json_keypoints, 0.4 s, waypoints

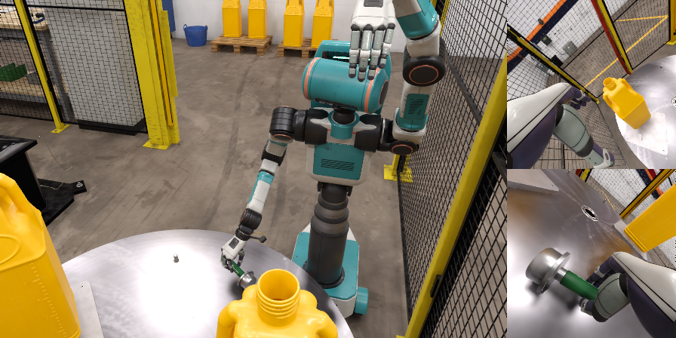R 235 -358 54, 0 0 -100, 83 -56 0, 24, tips 15 25 122, 21 65 123, 4 65 123, -12 65 120, -27 61 108. L 495 17 1014, 0 0 -100, -100 0 0, 93, tips 15 10 122, 21 -103 119, 4 -105 123, -13 -106 119, -28 -101 98. Camera 1259 16 1249, -81 -23 -55, -26 96 -1
{"right": {"points": [236.0, -357.5, 173.6, 217.1, -345.5, 53.6, 253.7, -370.5, 53.6], "thumb": [14.8, 25.3, 122.1], "index": [20.9, 64.6, 123.0], "middle": [4.0, 64.8, 122.9], "ring": [-12.1, 64.9, 119.5], "little": [-27.2, 61.2, 107.9]}, "left": {"points": [495.3, 17.6, 1133.7, 438.6, 17.6, 1013.7, 551.7, 17.4, 1013.6], "thumb": [15.0, 9.7, 122.0], "index": [21.3, -103.4, 119.1], "middle": [4.0, -104.9, 122.9], "ring": [-12.6, -105.6, 119.4], "little": [-28.4, -101.5, 98.4]}}

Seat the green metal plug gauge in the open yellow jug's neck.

{"right": {"points": [251.1, -337.5, 201.9, 238.8, -329.6, 81.9, 262.6, -345.8, 81.9], "thumb": [15.6, 29.3, 121.1], "index": [20.8, 61.7, 122.9], "middle": [3.1, 64.9, 122.9], "ring": [-12.0, 63.7, 119.3], "little": [-28.0, 62.0, 107.9]}, "left": {"points": [495.5, 16.9, 1133.8, 438.8, 17.0, 1013.8, 551.9, 16.8, 1013.7]}}
